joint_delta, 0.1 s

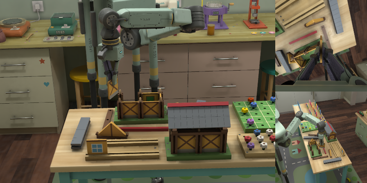R joints -29 111 73 115 64 95 -44, 561 -230 198, 1 -1 -100, -73 -68 0, 5. Torso joints 585. Base. Camera 2012 -675 831, -85 32 -41, 37 93 -3

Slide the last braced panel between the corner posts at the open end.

R472513483532477497391495 B500500500
